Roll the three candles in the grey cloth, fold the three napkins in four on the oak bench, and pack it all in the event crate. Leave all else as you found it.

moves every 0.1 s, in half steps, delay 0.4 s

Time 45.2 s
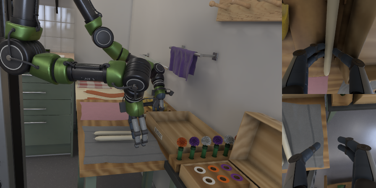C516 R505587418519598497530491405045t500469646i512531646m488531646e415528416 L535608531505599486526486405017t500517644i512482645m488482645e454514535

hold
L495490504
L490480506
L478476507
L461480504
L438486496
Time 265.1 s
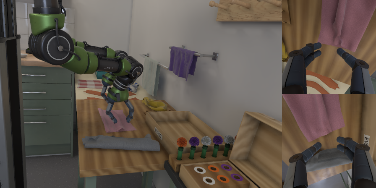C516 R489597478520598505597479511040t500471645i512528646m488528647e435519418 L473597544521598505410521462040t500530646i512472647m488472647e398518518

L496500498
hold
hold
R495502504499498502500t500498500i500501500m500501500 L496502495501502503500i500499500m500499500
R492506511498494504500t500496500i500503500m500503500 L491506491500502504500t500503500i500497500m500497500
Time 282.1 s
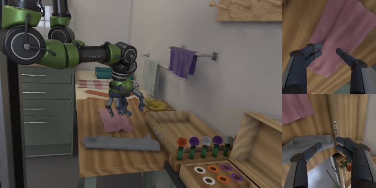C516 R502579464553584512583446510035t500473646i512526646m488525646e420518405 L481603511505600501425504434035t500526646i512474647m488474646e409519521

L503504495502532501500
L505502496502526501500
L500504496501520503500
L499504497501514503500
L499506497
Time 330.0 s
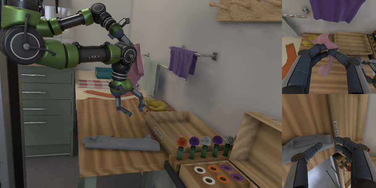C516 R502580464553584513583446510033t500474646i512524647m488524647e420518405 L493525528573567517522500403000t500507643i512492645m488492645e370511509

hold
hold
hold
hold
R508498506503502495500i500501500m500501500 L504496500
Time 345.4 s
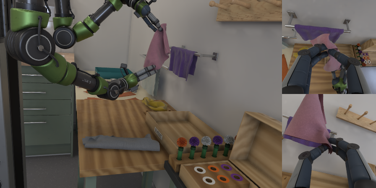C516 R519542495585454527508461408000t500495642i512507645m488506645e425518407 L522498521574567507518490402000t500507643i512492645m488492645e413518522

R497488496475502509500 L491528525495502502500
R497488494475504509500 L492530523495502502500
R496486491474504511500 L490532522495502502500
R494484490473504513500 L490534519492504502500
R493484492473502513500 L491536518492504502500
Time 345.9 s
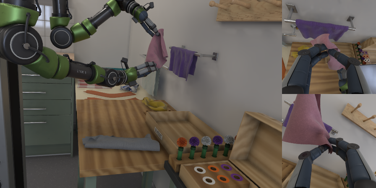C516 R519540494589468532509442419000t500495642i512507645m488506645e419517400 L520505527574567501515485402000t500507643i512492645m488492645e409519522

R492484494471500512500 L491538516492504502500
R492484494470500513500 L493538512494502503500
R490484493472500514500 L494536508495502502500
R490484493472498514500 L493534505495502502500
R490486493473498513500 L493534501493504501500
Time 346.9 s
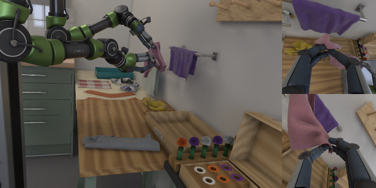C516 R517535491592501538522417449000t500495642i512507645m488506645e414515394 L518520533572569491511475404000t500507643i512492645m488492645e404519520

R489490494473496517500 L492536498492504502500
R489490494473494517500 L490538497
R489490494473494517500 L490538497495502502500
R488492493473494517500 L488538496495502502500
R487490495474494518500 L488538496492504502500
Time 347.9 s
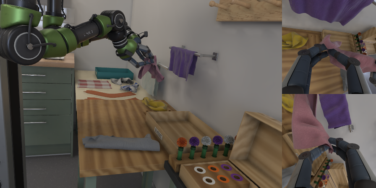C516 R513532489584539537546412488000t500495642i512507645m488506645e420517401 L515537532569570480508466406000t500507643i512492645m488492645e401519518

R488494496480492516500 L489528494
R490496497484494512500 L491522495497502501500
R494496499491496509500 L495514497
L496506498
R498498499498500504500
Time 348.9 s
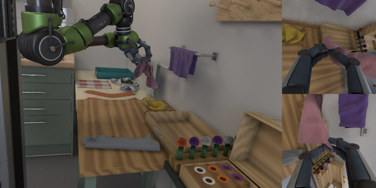C516 R509531488571563531563423514000t500495642i512507645m488506645e430519413 L512548531567570475506461408000t500507643i512492645m488492645e399518517

hold
hold
hold
hold
L498500499
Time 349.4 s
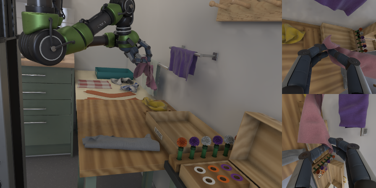C516 R509531488571564531563424514000t500495642i512507645m488506645e430519414 L512548531567570475506461408000t500507643i512492645m488492645e399518517

L497500496t500491496i500508497m500507497
L497502496t500493497i500506498m500505498
L497502496t500494497i500505498
L497502496t500497499i500503499m500502499
L496502495t500505502i500497501m500496501
L495500497t500510503i500493502m500492502
Lt500510503i500492502m500492502
L493496501t500510501i500491501m500492501
L492494502t500504500i500496500m500496500
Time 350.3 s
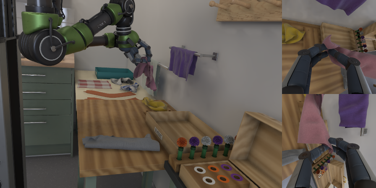C516 R509531488571564531563423514000t500495642i512507645m488506645e430519414 L512549531567570475506461408000t500507643i512492645m488492645e399518517

L491490504t500506500i500494500m500494500
L490486506t500504500i500496500m500496500
L489486508t500506500i500494500m500494500
L485486510t500503500
L478486511500498500500t500506500i500494500m500494500
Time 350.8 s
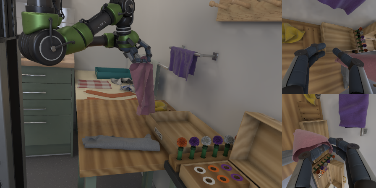C516 R509531488571564531563423514000t500495642i512507645m488506645e430519414 L511549531567570475506461408019t500519645i512482647m488483646e398518517

L471486512500494500500t500504500i500496500m500496500
L461488513500490500500t500506500i500494500m500494500
L452488513500486500500t500503500i500496500m500496500
L449488514500486500500t500505500i500495500m500495500
L450488512500486500500
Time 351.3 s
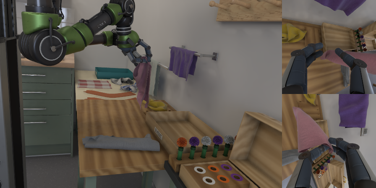C516 R509531488571564531563423514000t500495642i512507645m488506645e430519414 L509546533567570475507461408032t500525646i512476647m488476646e398518516

L460490510500488500500t500503500i500497500m500497500
L469494506500490500500t500502500
L482496504
L490498502
hold
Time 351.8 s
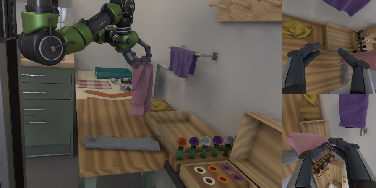C516 R509531488571564531563423514000t500495642i512507645m488506645e430519414 L499543536569570481515461409046t500532646i512469647m488469647e391517509

hold
hold
hold
hold
hold
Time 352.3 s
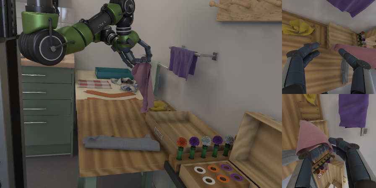C516 R509531488571564531563423514000t500495642i512507645m488506645e430519414 L495543537570570484519461410049t500534646i512467647m488468646e388516506

hold
hold
hold
hold
hold
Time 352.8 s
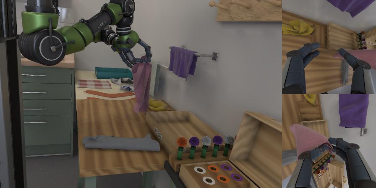C516 R509531488571564531563423514000t500495642i512507645m488506645e430519414 L495543537570570484519461410049t500534646i512467647m488468646e388516506

hold
hold
hold
hold
hold
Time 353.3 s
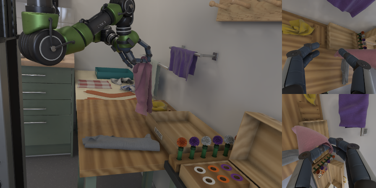C516 R509531488571564531563423514000t500495642i512507645m488506645e430519414 L495543537570570484519461410049t500534646i512467647m488468646e388516506

hold
hold
hold
hold
hold
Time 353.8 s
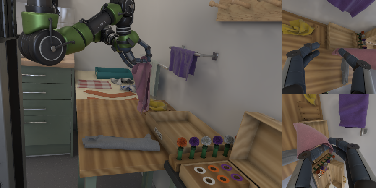C516 R509531488571564531563423514000t500495642i512507645m488506645e430519414 L495543537570570484519461410049t500534646i512467647m488468646e388516506

hold
hold
hold
hold
hold
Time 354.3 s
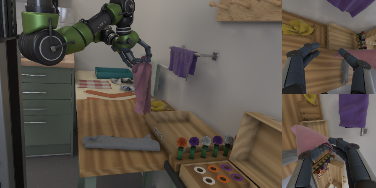C516 R509531488571564531563423514000t500495642i512507645m488506645e430519414 L495543537570570484519461410049t500534646i512467647m488468646e388516506

hold
hold
hold
hold
hold
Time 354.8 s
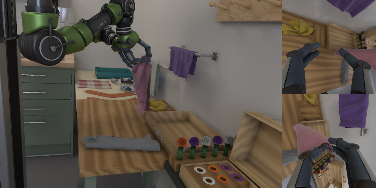C516 R509531488571564531563423514000t500495642i512507645m488506645e430519414 L495543537570570484519461410049t500534646i512467647m488468646e388516506

hold
hold
hold
hold
hold
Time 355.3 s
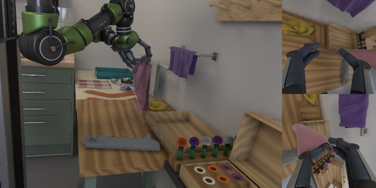C516 R509531488571564531563423514000t500495642i512507645m488506645e430519414 L495543537570570484519461410049t500534646i512467647m488468646e388516506

hold
hold
hold
hold
hold
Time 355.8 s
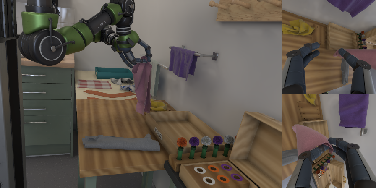C516 R509531488571564531563423514000t500495642i512507645m488506645e430519414 L495543537570570484519461410049t500534646i512467647m488468646e388516506

hold
hold
hold
hold
hold
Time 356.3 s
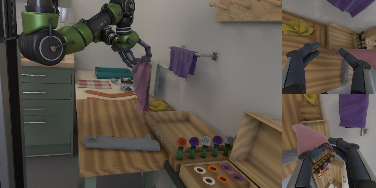C516 R509531488571564531563423514000t500495642i512507645m488506645e430519414 L495543537570570484519461410049t500534646i512467647m488468646e388516506

hold
hold
hold
hold
hold
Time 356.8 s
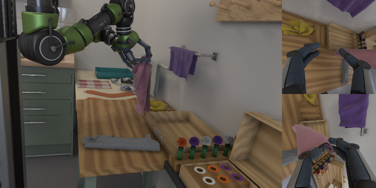C516 R509531488571564531563423514000t500495642i512507645m488506645e430519414 L495543537570570484519461410049t500534646i512467647m488468646e388516506

R496500498501504498500
R496500498504508497500 L498498499496498503500
R497500496505514498500 L497496496494496506500
R497498496507520499500 L497496496492496507500
R497498496508524498500 L498496495491494509500
R497498496510528498500 L500496496487494511500
R496498495512530499500 L500494496486492513500
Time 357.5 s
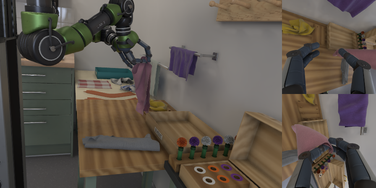C516 R509531488572563529563423511000t500495642i512507645m488506645e430519413 L495543537569570484520460411049t500534646i512467647m488468646e388516506

R496498495512530499500 L500494496486492513500
R497498496512530499500 L498494495486492513500
R497498496513530500500 L498494495485492510500
R497498496513532500500 L498494495485492510500
R497500496515532501500 L500496496484492512500
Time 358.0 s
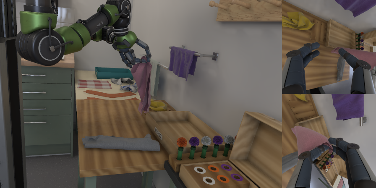C516 R509531487577561519563422493000t500495642i512507645m488506645e430519412 L495542537564574481528454415049t500534646i512467647m488468646e389516507

R497498496515532501500 L500496496486492513500
R497498496515530501500 L500496496486492513500
R497498496516530500500 L498494495484492512500
R497498496516532500500 L498494495484492512500
R497498496517532502500 L498494495484492512500
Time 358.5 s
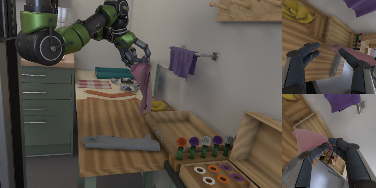C516 R509531486580560506559424471000t500495642i512507645m488506645e430519413 L495541536558578476537448423049t500534646i512467647m488468646e390516508

R497496496517532502500 L500496496484492512500
R497498496519532503500 L499496497483492514500
R498498495519532503500 L499496497483490514500
R498498495519532503500 L498496495483490514500
R498498495519532503500 L498496495483490514500
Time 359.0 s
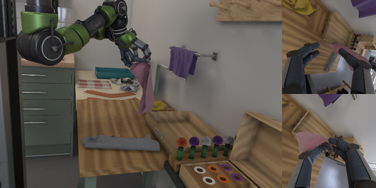C516 R509530485579561494550430449000t500495642i512507645m488506645e430519413 L496541535552580470547444432049t500534646i512467647m488468646e391517509

R497498496520532504500 L498496495483492514500
R497498496520534504500 L498494495483492514500
R498498495521534502500 L500494496482492513500
R498496495523534503500 L500496496482490513500
R498496495523532503500 L499496497482490513500
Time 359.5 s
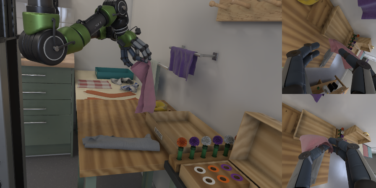C516 R509530484575564484536440429000t500495642i512507645m488506645e431519414 L496540534546581463557442443049t500534646i512467647m488468646e393517511

R498496495522532505500 L498496495483490514500
R498498495522532505500 L498494495483492514500
R498498495524534506500 L498496495482492513500
R498496495525534504500 L497496496482490513500
R499496493525534504500 L499496497481490515500
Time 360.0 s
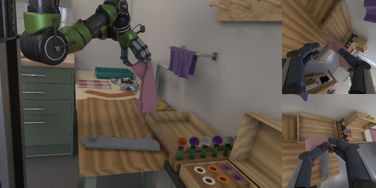C516 R509530483568570477518454413000t500495642i512507645m488506645e431519415 L496539533540580455567441455049t500534646i512467647m488468646e395518512

R499496493526532507500 L500496496481490515500
R499498493526532507500 L500496496481490515500
R498498495526532507500 L498496495481490515500
R498498495527532505500 L497496496481490515500
R499496493527532505500 L497496496479490514500
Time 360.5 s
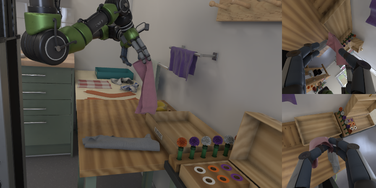C516 R509530482558577474496471404000t500495642i512507645m488506645e432519415 L496539532535577447576443468049t500534646i512467647m488468646e396518513

R499496493527532505500 L498496495479490514500
R499496493526532507500 L498496495479492514500
R499498493528530508500 L500496496479492514500
R499498493526528507500 L499496497482492513500
R498498495522526505500 L499498497484492512500
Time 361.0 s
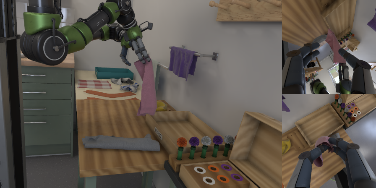C516 R509530481548585477473490404000t500495642i512507645m488506645e431519415 L496538531531572438584449483049t500534646i512467647m488468646e398518514

R497498494519520503500 L497498496488494509500
R498498495512514502500 L497498496489494508500
R497498496508508502500
hold
hold
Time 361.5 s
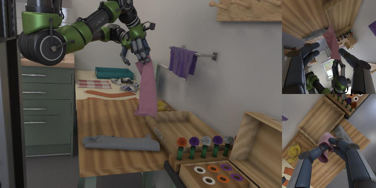C516 R509529480539591485453505412000t500496642i512507645m488506645e430519414 L496537530528565430590456495049t500534646i512467647m488468646e399518515

hold
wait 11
R501500498 L500498496505504496500
L503496495509506491500
R504500500 L505494491516510488500
R506498501 L506494489520512484500
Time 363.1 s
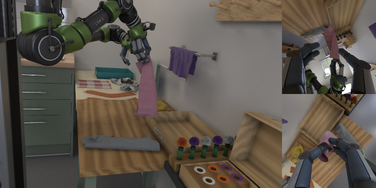C516 R508529480537592487449509415000t500496642i512507645m488506645e430519413 L496537530528563428591458498049t500534646i512467647m488468646e399518515

R509498500 L507494488527516480500
R511498501 L508494486529518475500
R511500501 L509492484530520473500
R512500502 L509492484530520473500t500499500i500501500m500501500
R511500501 L507492483529520475500
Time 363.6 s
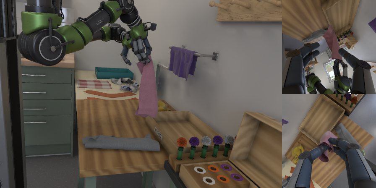C516 R510529480537592487449509415000t500496642i512507645m488506645e430519413 L497537529529568433587452488049t500534646i512467647m488468646e399518515

R512498502 L507492483529518475500
R511498501 L508492481528518474500
R512498502 L508494481528518474500
R511498501 L506494480525518475500
R512498502 L505494482525518475500
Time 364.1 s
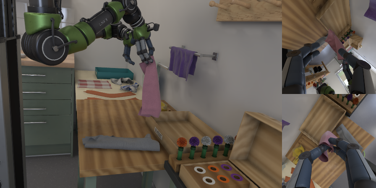C516 R512530481537592487449509415000t500496642i512507645m488506645e432519415 L499535526534576445573442464048t500533646i512468647m488468646e398518515

R511498501 L505494482525518475500
R512498502 L503494481525518475500t500499500i500501500
R511500501 L503496481523518474500m500501500
R512500502 L504496480522518476500
R511500501 L504496480522518476500
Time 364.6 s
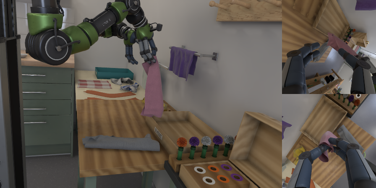C516 R516529482537592487449509415000t500496642i512507645m488506645e433519417 L501534523542579455555439443048t500533646i512468647m488468646e395518515

R511498501 L501496480522518476500t500499500i500501500
R511498501 L501496480520518475500
R510498503 L501498480520518475500
R506498501 L502498479518518475500
R504498500 L500498479518516475500t500499500i500501500
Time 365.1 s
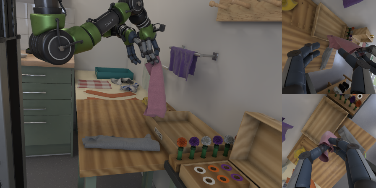C516 R518530482537592487449509415000t500496642i512507645m488506645e435518419 L503534519551577463534442426046t500532646i512469647m488469647e393518514

L500498479518516475500m500501500
L500498479518516475500
L501498478518518475500
L501498478517518477500m500501500
L501498478517516477500
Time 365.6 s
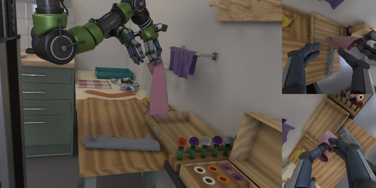C516 R521529483537592487449509415000t500496642i512507645m488506645e437518420 L504533515561572467513449415045t500531646i512470647m488469647e390517514

L501500478516516475500
L498500478516516475500
L499500477515518476500t500499500i500501500
L499498477515518476500m500501500
L499498477513518475500
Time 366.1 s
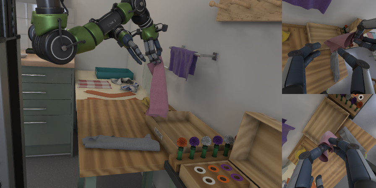C516 R521529483537592487449509415000t500496642i512507645m488506645e437518420 L505533510569564468494461408044t500531646i512470647m488470647e388517514

L499500477513516475500
L497500476513516475500t500499500i500501500
L497500476513516475500
L497500476513516475500
L497500476511516474500
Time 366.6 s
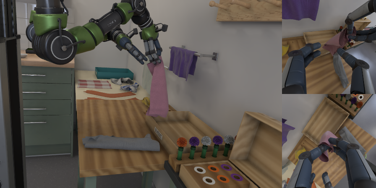C516 R521529483537592487449509415000t500496642i512507645m488506645e437518420 L505533506576554465475474407042t500530646i512471647m488471647e386516514

L497500476511516476500m500501500
L496500478510516478500
L495500479509514480500
L496500482507512483500
L496500486504508488500
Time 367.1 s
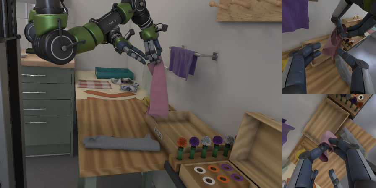C516 R521529483537592487449509415000t500496642i512507645m488506645e437518420 L505533500581543460461489409041t500530646i512472647m488471647e384516515

hold
L497498496502502496500
hold
hold
hold
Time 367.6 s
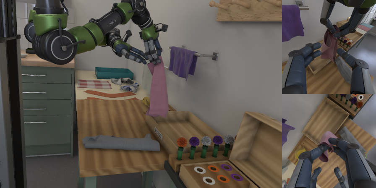C516 R521529483537592487449509415000t500496642i512507645m488506645e437518420 L505533496582535455452499412041t500530646i512472647m488472647e384516515

L501500498
L505502496t500499500
L511504492
L516506491
L520508488
L523510487499500502500i500501500m500501500
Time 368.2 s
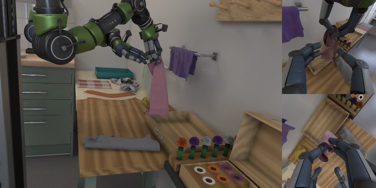C516 R521529483537592487449509415000t500496642i512507645m488506645e437518420 L505533496582534454451501413041t500530646i512472647m488472647e384516515

L524512485
L524510485
L523510487
L519508490
L515508492
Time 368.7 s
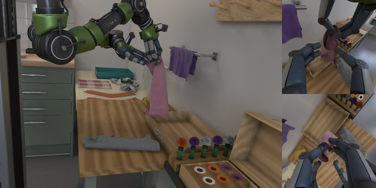C516 R521529483537592487449509415000t500496642i512507645m488506645e437518420 L509535494582534454451500413039t500529646i512472647m488472646e387517517

L511504492
hold
L501500498
hold
hold
